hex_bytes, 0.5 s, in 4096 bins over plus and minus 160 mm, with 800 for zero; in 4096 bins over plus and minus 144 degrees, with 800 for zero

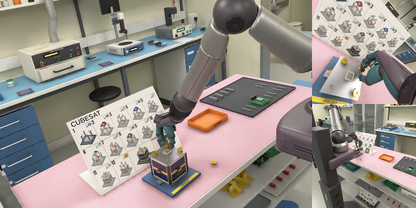R -40 599 956, 0 100 -1, -61 0 79, 27, tips 13 26 124, 23 68 125, 6 68 125, -10 40 66, -21 39 59. Base. Camera 1585, -6 41 91, 99 14 0

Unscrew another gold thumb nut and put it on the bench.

80680E7F07FB800A4AB6D80D8017FE800800800800800800800800800800800800800800800
